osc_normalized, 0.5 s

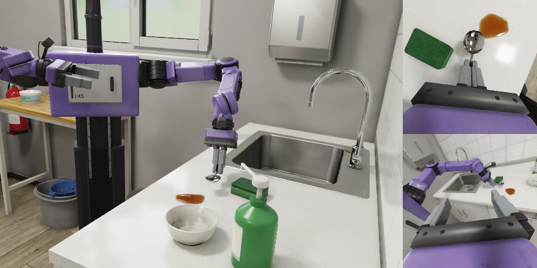R 353 0 1203, 15 97 -19, 97 -18 -17, 94. L 564 368 961, 42 -19 -89, -54 -84 -7, 5. Camera 1435 57 1348, -92 27 -29, 26 96 5

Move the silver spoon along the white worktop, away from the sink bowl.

[0.000, 0.000, 0.000, 0.000, 0.000, 0.000, -1.00, 0.346, -0.603, 0.021, -0.002, -0.009, 0.305, 1.00]
